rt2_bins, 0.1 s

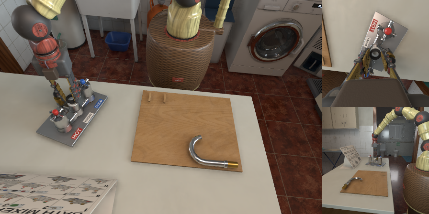R 512 -415 131, -1 1 -100, 15 -99 -1, 35. Camera 952 -96 686, -60 1 -80, -5 100 5

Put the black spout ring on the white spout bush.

0 128 128 127 128 128 128 198
